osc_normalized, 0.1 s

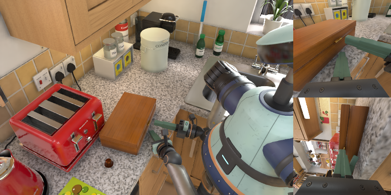R 242 -340 63, 85 -51 9, 8 -5 -100, 0. L 268 -326 16, 3 -93 -37, -100 -3 0, 0. Camera 503 312 853, -23 -70 -67, -95 30 1

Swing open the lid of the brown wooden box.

[0.005, -0.003, -0.038, 0.000, 0.000, 0.000, 1.00, -0.013, 0.045, 0.004, 0.002, 0.000, -0.014, 0.99]
